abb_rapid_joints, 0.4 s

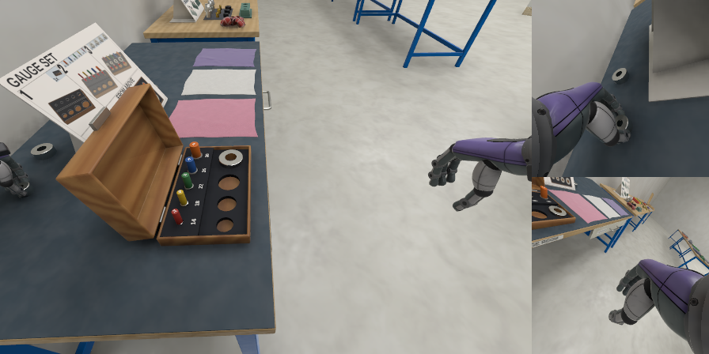R joints 52 87 -24 125 69 -59 32, 456 -325 964, 0 0 -100, 99 17 0, 41, tips 15 19 125, 21 75 125, 4 74 126, -12 75 122. L joints 97 65 -84 51 74 -40 29, 575 607 842, 0 0 -100, -83 -56 0, 28, tips 16 -26 124, 21 -68 125, 3 -69 125, -12 -62 122. Torso joints 406. Base. Head 0 46. Camera 175 0 1288, 70 0 -72, 0 -100 0
T_ROB_R: MoveAbsJ [51.6,87.0,-23.9,125.2,68.9,-58.7,31.7], vmax, fine, tool0;
T_ROB_R: g_MoveTo 40.5;
T_ROB_R: Set_thumb [14.8,18.8,124.8];
T_ROB_R: Set_index [20.8,74.6,125.5];
T_ROB_R: Set_middle [4.4,74.1,125.6];
T_ROB_R: Set_ring [-12.4,75.1,121.9];
T_ROB_L: MoveAbsJ [97.4,65.0,-84.4,51.0,73.8,-40.1,29.3], vmax, fine, tool0;
T_ROB_L: g_MoveTo 27.6;
T_ROB_L: Set_thumb [15.8,-25.8,124.0];
T_ROB_L: Set_index [20.6,-68.1,125.3];
T_ROB_L: Set_middle [3.2,-68.7,125.5];
T_ROB_L: Set_ring [-12.2,-61.7,121.9];
Set_torso [406.5];
Set_base [0.0,0.0,0.0];
Set_head [0.0,45.8];

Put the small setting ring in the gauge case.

T_ROB_R: MoveAbsJ [51.5,87.2,-23.9,125.2,68.9,-58.5,31.7], vmax, fine, tool0;
T_ROB_R: g_MoveTo 40.7;
T_ROB_R: Set_thumb [14.7,18.9,124.8];
T_ROB_R: Set_middle [4.4,74.0,125.6];
T_ROB_L: MoveAbsJ [99.0,66.3,-83.9,53.1,72.9,-42.4,29.7], vmax, fine, tool0;
T_ROB_L: g_MoveTo 12.6;
T_ROB_L: Set_thumb [17.4,-46.8,117.6];
T_ROB_L: Set_index [20.0,-54.0,121.5];
T_ROB_L: Set_middle [3.7,-60.8,123.2];
T_ROB_L: Set_ring [-12.2,-61.6,121.9];
Set_base [0.0,-0.3,0.0];
Set_head [0.0,45.7];
